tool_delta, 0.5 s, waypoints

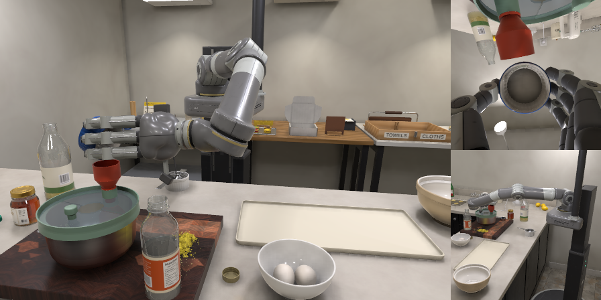R -260 165 651, -97 11 24, -26 -23 -94, 82, tips 0 -55 176, 30 43 178, 0 50 178, -30 41 178. Base. Camera 445, 0 28 96, 100 0 0

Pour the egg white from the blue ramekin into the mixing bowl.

R493496532516570508485t500518498i500490499m500485499r500493499 B500500500
